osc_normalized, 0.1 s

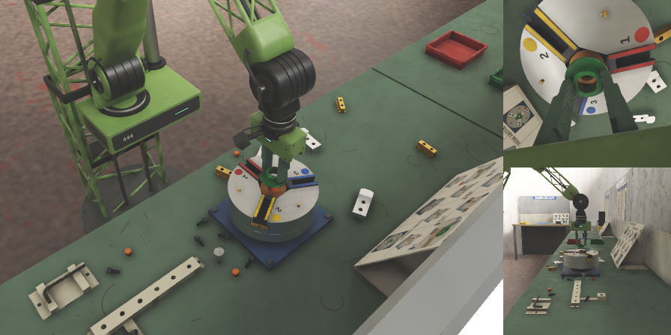R 749 -1 149, 1 0 -100, -100 0 -1, 35. Base. Camera 1188 -485 838, -50 48 -72, 67 74 2

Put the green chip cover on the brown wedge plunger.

[0.004, 0.005, -0.019, 0.000, 0.000, 0.000, 0.99, 0.000, 0.000, 0.000]
